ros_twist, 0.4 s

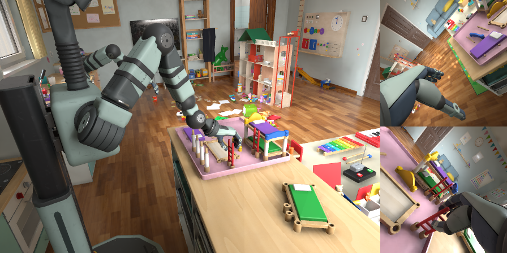R 524 -187 96, 25 -5 -97, 94 -22 25, 26, tips 12 20 105, 17 58 105, 4 59 105, -10 59 103. L 397 348 203, -1 0 -100, -100 0 1, 81, tips 13 10 103, 18 -89 104, 3 -89 105, -11 -90 102. Base. Camera 10 -847 572, 42 81 -42, 87 -49 -6

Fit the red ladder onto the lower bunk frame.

right_twist: {linear: {x: 0.002, y: -0.002, z: -0.003}, angular: {x: 0.00, y: 0.00, z: 0.00}}
right_gripper: {position: 0.026}
right_thumb: {thumb_x: 0.000, thumb_y: 0.000, thumb_z: 0.000}
right_index: {index_x: 0.000, index_y: 0.000, index_z: 0.000}
right_middle: {middle_x: 0.000, middle_y: 0.000, middle_z: 0.000}
right_ring: {ring_x: 0.000, ring_y: 0.000, ring_z: 0.000}
left_twist: {linear: {x: 0.000, y: 0.000, z: 0.000}, angular: {x: 0.00, y: 0.00, z: 0.00}}
left_gripper: {position: 0.081}
left_thumb: {thumb_x: 0.000, thumb_y: 0.000, thumb_z: 0.000}
left_index: {index_x: 0.000, index_y: 0.000, index_z: 0.000}
left_middle: {middle_x: 0.000, middle_y: 0.000, middle_z: 0.000}
left_ring: {ring_x: 0.000, ring_y: 0.000, ring_z: 0.000}
cmd_vel: {linear: {x: 0.000, y: 0.000}, angular: {z: 0.000}}
